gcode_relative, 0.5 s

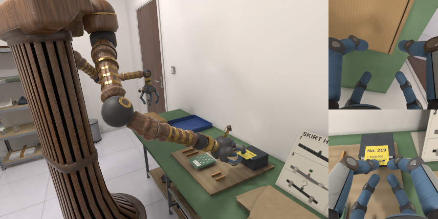R 427 -785 135, 78 -37 -51, -63 -44 -64, 30, tips 0 -25 179, 25 0 179, 0 25 179, -24 0 179. L 771 192 199, 6 5 -100, -63 77 0, 90, tips 0 55 179, 55 0 179, 0 -55 179, -55 0 179. Base. Camera -478 -1097 710, 71 63 -32, 64 -76 -8

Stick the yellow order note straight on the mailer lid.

T1 G91 G1 X-6.0 Y-13.9 Z-5.9 A-1.9 B0.4 C1.6 S30.4
T2 G91 G1 X0.0 Y0.0 Z0.0 A0.0 B0.0 C0.0 S90.1
